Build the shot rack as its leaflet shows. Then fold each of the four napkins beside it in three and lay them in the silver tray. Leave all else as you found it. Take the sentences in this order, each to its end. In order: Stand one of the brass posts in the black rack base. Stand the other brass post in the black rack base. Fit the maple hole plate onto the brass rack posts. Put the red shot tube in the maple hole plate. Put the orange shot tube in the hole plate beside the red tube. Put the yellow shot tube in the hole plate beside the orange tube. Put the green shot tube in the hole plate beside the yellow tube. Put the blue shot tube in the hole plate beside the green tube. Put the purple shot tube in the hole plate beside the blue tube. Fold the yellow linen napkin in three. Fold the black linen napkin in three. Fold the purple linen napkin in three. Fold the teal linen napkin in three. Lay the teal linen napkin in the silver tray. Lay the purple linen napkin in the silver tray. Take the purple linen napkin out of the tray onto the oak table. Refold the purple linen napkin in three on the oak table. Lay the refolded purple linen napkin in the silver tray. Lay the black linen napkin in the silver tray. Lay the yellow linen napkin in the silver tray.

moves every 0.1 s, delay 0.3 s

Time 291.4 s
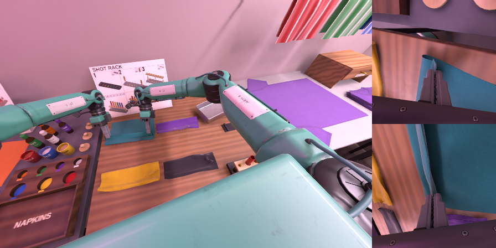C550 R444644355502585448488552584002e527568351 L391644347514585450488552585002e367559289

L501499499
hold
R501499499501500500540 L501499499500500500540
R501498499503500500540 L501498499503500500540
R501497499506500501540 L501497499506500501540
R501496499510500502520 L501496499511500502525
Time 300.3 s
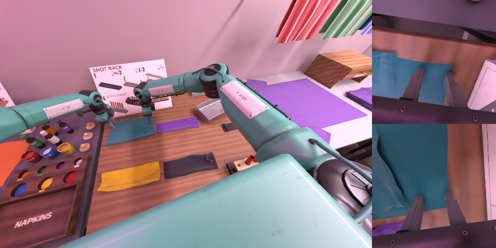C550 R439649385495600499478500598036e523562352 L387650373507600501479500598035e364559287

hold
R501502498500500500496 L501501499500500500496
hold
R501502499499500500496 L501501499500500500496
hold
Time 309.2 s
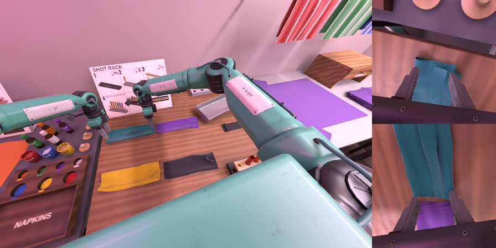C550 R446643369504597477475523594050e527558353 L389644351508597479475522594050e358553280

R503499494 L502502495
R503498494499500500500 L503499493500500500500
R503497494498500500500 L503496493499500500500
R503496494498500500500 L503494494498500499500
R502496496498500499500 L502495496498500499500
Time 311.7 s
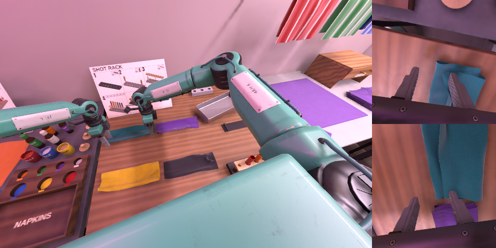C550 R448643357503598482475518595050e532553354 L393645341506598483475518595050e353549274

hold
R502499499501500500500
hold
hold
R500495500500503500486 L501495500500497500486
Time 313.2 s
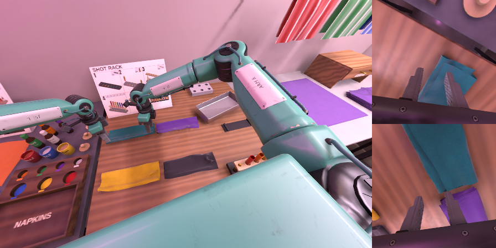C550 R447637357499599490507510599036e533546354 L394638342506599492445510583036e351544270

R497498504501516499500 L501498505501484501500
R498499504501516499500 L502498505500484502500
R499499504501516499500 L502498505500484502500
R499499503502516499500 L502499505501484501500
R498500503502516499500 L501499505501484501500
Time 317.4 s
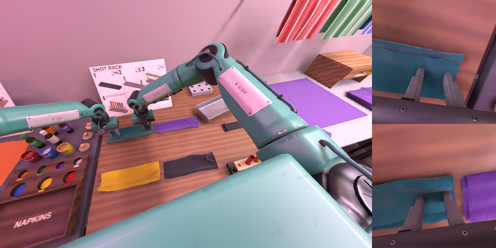C550 R440648366500600501597499525029e519547350 L395649353500600501403500475028e358548280

R498501498500500500496 L505501500500500499496
R498501498 L504501500
R497501498499500500496 L504501500500500500496
R498501498 L504501500
R499501498500500501496 L504501500500500500496
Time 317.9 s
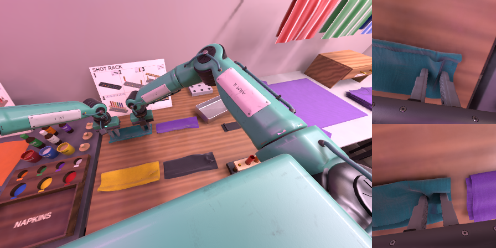C550 R438648366501600500597499525022e518547350 L397649354500600501403500475021e358548281

R499501498 L504501500
R499501498500500500496 L503501500500500499496
hold
R501501499500500500497 L501501499500500500497
R501501499
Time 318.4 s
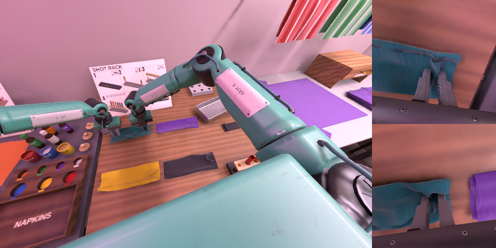C550 R437648366500600500597500525010e517548349 L398649354499600500403499475008e359548281

R501501499499500501497 L502501500500500500497
hold
R502501499500500500500
L501501499500500500505
R501501499
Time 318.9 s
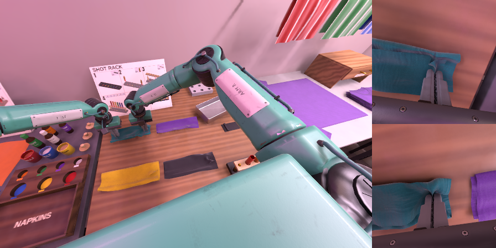C550 R436648366500600500597500525002e516548349 L398649354500600500403500475002e359548282

R501501499500500500505
hold
hold
R504501500499500500535 L499500499500500500535
R507500501 L496500498
R509500501500500500500 L494500497
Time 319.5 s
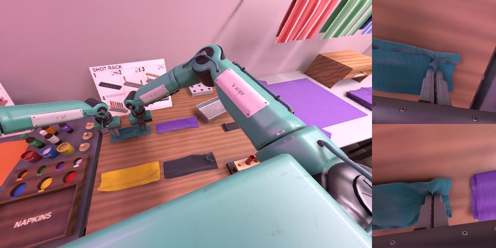C550 R436648366500600500597500525002e516548349 L398649354499600500403500475002e359548281

R509500501 L494500497
R508500501 L494500497
R506500501 L495500497
R505500500 L497500498
R505500500 L498499498
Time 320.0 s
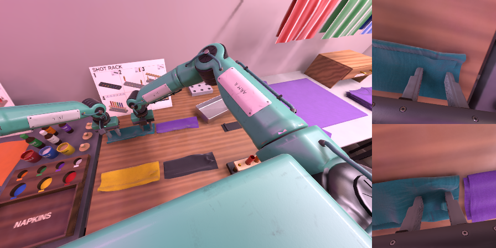C550 R439648366500600500597500525037e519547350 L395649353500600500403500475037e358548280

R504498500 L498497498
R503495500 L499495499
R502490500 L500490499
R501486499 L501486499
R501485499 L501485499
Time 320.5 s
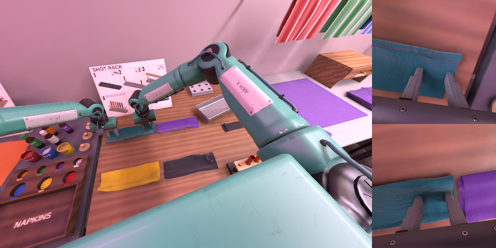C550 R441648366500600500597500525037e521546350 L393649352500600500403500475037e357548278

R501486499 L501485500
R501489500 L501488500
R501492500 L502492499
hold
hold
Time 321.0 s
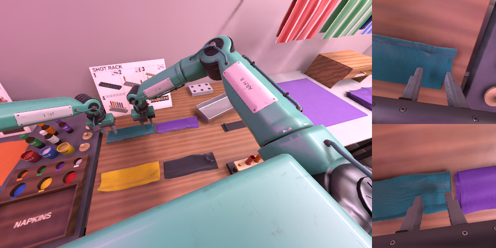C550 R441641366500600500597500525037e522542350 L393642353500600500403500475037e356545277

hold
R501500501500500500505 L501499502500500500505
R500500503 L501500504
R498502506 L502501507
R498503508 L502502510
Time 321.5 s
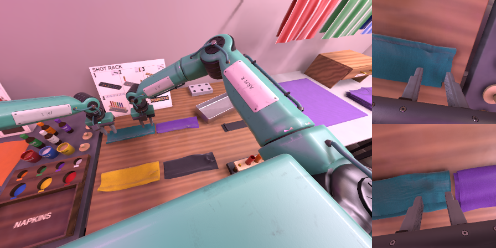C550 R441640367500600500597500525037e523541350 L393641353500600500403500475039e356544277

R498504509 L502503511
R497506508 L502505510
R498508505 L502507507
R500510502 L501510504
R501510500 L501511501
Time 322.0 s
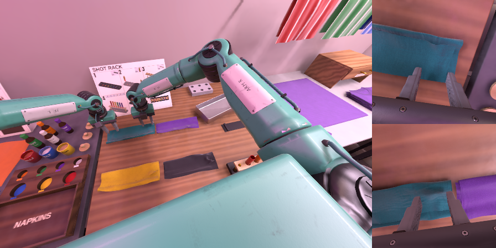C550 R440642371501600500597499525042e521544350 L394643357500600500403500475042e358546280

R501510500 L501510500
R501507500 L501508499
R501505500 L501506499
R501502499
R502502499
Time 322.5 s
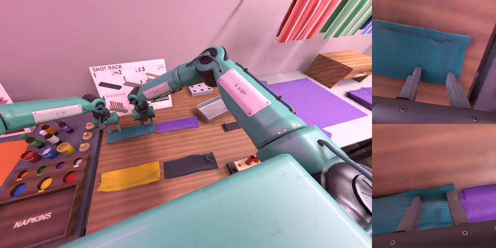C550 R440648372501600500597500525042e519549350 L394649359500600500403500475042e360550282

hold
hold
R501501499500500500496 L502501500500500500496
R500501499 L503501500
R499501498500500500496 L504501500500500500496
R499501498
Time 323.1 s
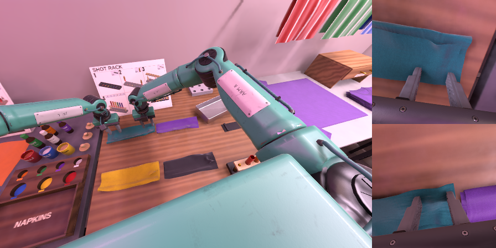C550 R439648372500600500597500525042e519549350 L394649359500600500403500475042e360551283

R499501498500500500496 L503501500500500499496
R499501498 L504501500e503500503
R499501498500500500496 L504501499500500500496
R498501498 L503501500
R499501498499500500496 L503501500500500500496
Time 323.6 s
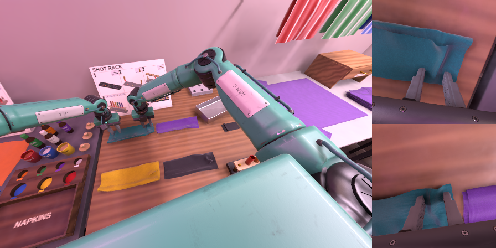C550 R438648372500600500597500525031e518550350 L395649360500600500403500475030e361551283

R499501498 L503501499
R499501498500500500496 L503501499500500500496
R498501498 L503501500
R498501498500499501496 L503501500500500500496
L504501500
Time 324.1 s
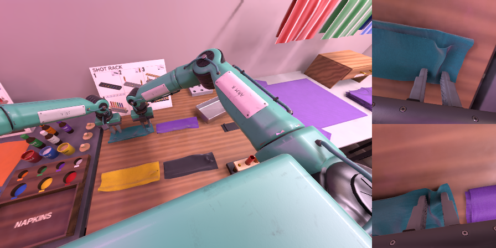C550 R437649372500600500597500525020e517550350 L396650360500600500403500475019e362550284

R499501499500500500496 L504501499500500500496
R499501498 L503501499
R499501498500500500497 L503501499500500500497
R499501498 L503501500
R500501499499500500497 L503501500500500500497
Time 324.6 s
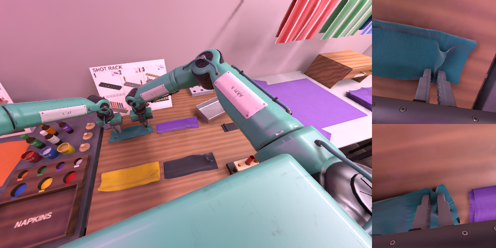C550 R436649372500600500597500526012e516551349 L397650360500600500403500475011e362550285

R500501499
R500501499500500500500
hold
R501501499500500500497 L500501499500500500497
hold
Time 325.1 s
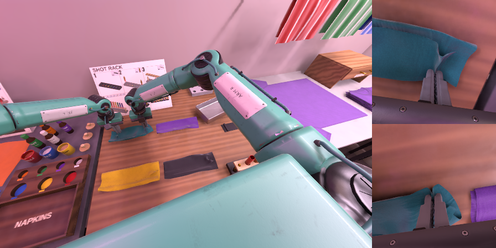C550 R435649371500600500597500525003e515551349 L398650361500600500403500475002e363550285

hold
R504500500500500500540 L498500498500500500540
R507500501 L494500497500500500540
R509500501 L492500496500500500540
R509500501 L493500496500500500520
R508500501 L494500497
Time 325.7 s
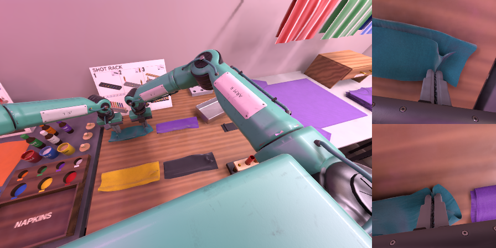C550 R436649371500600500597500525003e516551349 L398650360500600500403500475002e362550285

R507500501 L494500497
R506500500e502499500 L495500498
R505499500e501500500 L497499498
R503497500 L499497498
R502494500 L500494499
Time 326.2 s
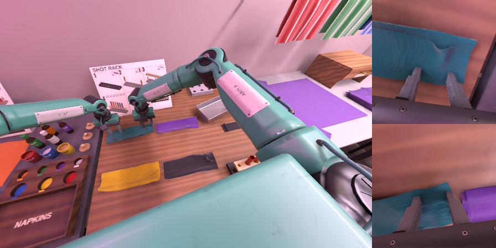C550 R439649372500600500597500525043e519550350 L394650359500600500403500475043e360550283

R502489500 L501489499
R502485499 L501485499
R501483499 L501483499
R501484499 L501484499
R501487500 L501487499
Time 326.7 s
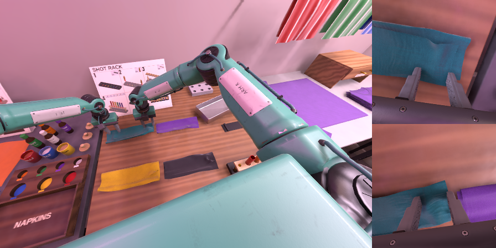C550 R441646372500600500597500525043e520547350 L393647359500600500403500475043e360549281

R501491499 L501490500
R501495499
hold
L501499499
hold
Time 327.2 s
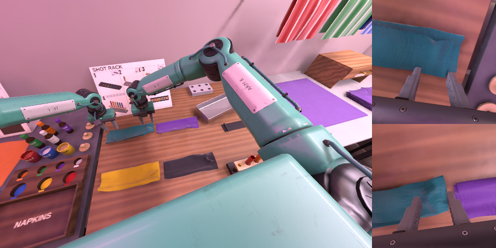C550 R441639372500600500597500525043e522543350 L393640359500600500403500475043e359546280

R501499499500499500540 L502499499500500500540
R501499499500497501540 L502499499500503500540
R501499499501494501540 L501499498501506500540
R502500498501490501538 L500499498501509500531
R501499497501487502500 L500498497501513499500
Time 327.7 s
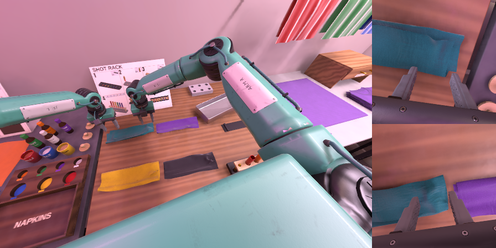C550 R441639372500600500596500526060e522543350 L393640359500600500403500475066e359545280

R501499498501485502500 L501499497502515499500
R502499499501483502500 L501499497502515499500e498502498
R502500498501483502500 L501499497502516499500
R501499498501483503500 L501498497502516500500
R501499497501483503500 L501499497502516500500
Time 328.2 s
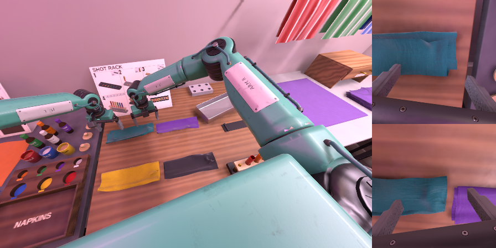C550 R441639372498600501588501547108e524543351 L393640358502600503400502497108e357546278

R501499498501484502500e502503501 L501499497502516499500
R501500498501484502500 L501499497502516499500
R500500497501483502500 L501499497502515499500
R501500497501483502500 L502500497502515499500
R501500498501484502500 L502501497501516499500
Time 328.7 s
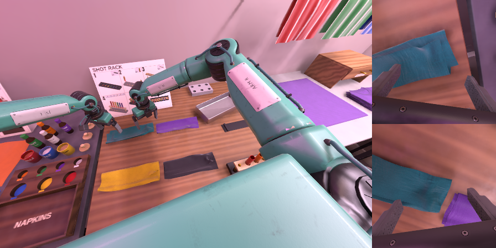C550 R441639371494600502569503573108e527544352 L393640357505600505404503527108e355547275

R500501498501484502500 L501501497501516500500
R500501497501483503500 L501500497502516500500
R500501497501483503500 L502500497502516499500
R500501497501483502500 L503501497502516499500
R499501497501484502500 L503501498502515499500
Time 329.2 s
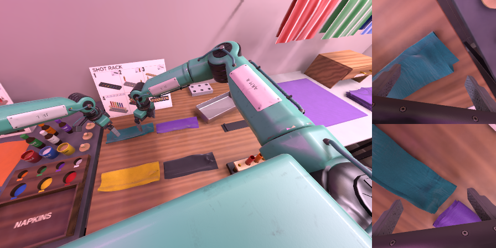C550 R440640370490600501542504591108e529546353 L393641355508600506416503555108e353549273

R499502498501484502500 L502501498502515499500e500502500
R500502497501483502500 L502502497502516499500
R500502497501483502500 L503502497502516499500
R499502497501484503500 L503502497501516500500
R499502498501484503500e500505500 L503501498502515500500
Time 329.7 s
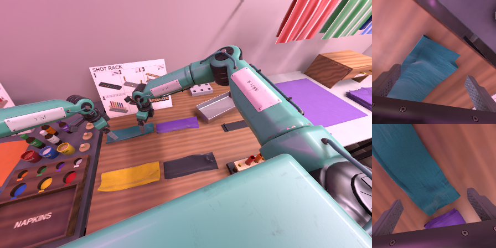C550 R439641369487599499511503599108e531550353 L394642354512599507436502577108e351551271

R500502497501484502500 L503501498502515499500
R499501497501485502500 L502501497501514499500
R499501498501489502500 L502501498501511499500
R501501498501492501500 L502501498501507500500
L502500499
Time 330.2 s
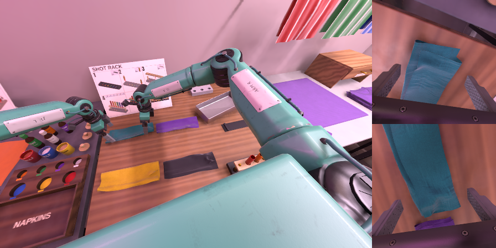C550 R438642368484599496480501598108e532551354 L395643353516599506462501592108e350553270

L502499499500501500500
hold
hold
R501500500 L501500500
R501502500 L501502499
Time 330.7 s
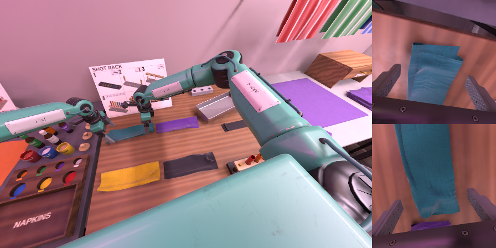C550 R438643367484599495470500596108e532553354 L395644353517598505471500596108e350554270

R501505499 L501505499
R501507499 L501507499
R501507499 L501507499
R501507499 L501507499
R501505499 L502506499
R501503500 L502504499
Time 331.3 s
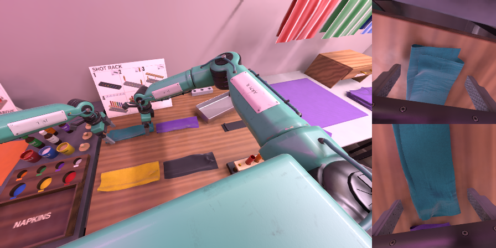C550 R438645367484599495471500596108e532554354 L395646353517598505470500596108e350555270

R501501500
hold
hold
R502499499500500500460 L501499499500500500460
R502499500500500500460 L501499499500500500460
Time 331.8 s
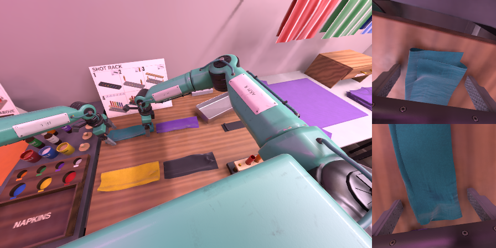C550 R438648367484599495471500596108e531556354 L395649353517598505470500596108e351557271

R501499500500500500460 L501499499500500500460
R501499499500500500469 L501499500500500500490
L501499500500500500493
hold
R501499500
